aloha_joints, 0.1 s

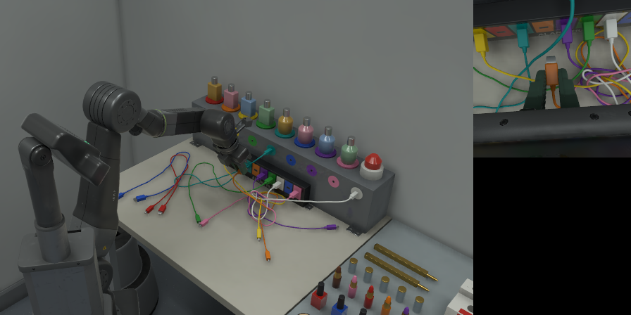R joints 47 29 83 -6 43 12, 399 -478 93, 25 -37 -90, -82 -57 1, 15. Torso joints 333. Base. Camera -969 -167 1068, 81 -18 -55, -20 -98 2
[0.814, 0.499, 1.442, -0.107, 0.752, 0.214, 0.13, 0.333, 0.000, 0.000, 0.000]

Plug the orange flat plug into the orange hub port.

[0.807, 0.571, 1.428, -0.107, 0.689, 0.208, 0.00, 0.333, 0.000, 0.000, 0.000]
